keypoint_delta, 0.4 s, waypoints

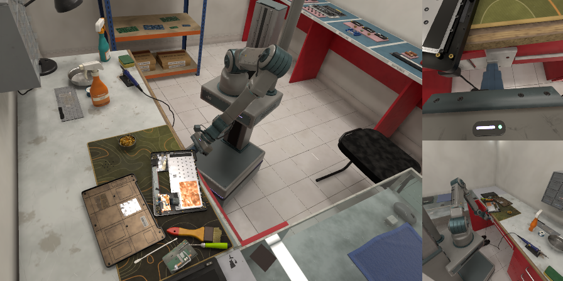R -1 925 801, -63 71 -33, -45 1 89, 0. Base. Camera 1615, 8 71 70, 99 -12 0

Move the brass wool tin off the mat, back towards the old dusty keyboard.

R545489519514502473486502531 B500500499
